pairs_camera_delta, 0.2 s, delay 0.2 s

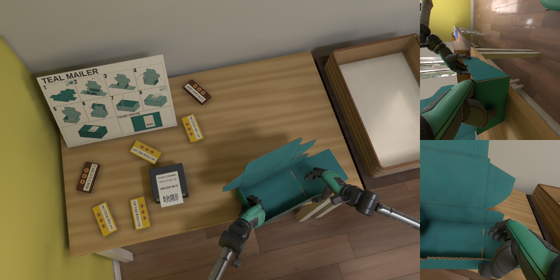R 354 168 1295, -46 40 80, -14 -92 37, 64, tips 13 6 124, 21 86 126, 4 85 125, -13 86 122, -27 88 109. L 126 229 1282, -21 -36 91, -98 11 -18, 3, tips 18 -39 123, 23 -59 126, 4 -55 124, -12 -54 120, -27 -55 109. Base. Camera 2121, 0 -37 -93

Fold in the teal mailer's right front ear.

R: position x=-25 y=+9 z=-3 rotation rx=+0.1 ry=+0.0 rz=+0.3 grip=-16 thumb thumb_x=+4 thumb_y=+6 thumb_z=+0 index index_x=+0 index_y=+0 index_z=+0 middle middle_x=+0 middle_y=+0 middle_z=+0 little little_x=+0 little_y=+0 little_z=+0 | L: position x=+0 y=+3 z=+3 rotation rx=-0.5 ry=+0.0 rz=+0.5 grip=-3 thumb thumb_x=+0 thumb_y=-26 thumb_z=-12 index index_x=-3 index_y=+22 index_z=-10 middle middle_x=+0 middle_y=+4 middle_z=-2 ring ring_x=+0 ring_y=+0 ring_z=+0 little little_x=+0 little_y=+0 little_z=+0
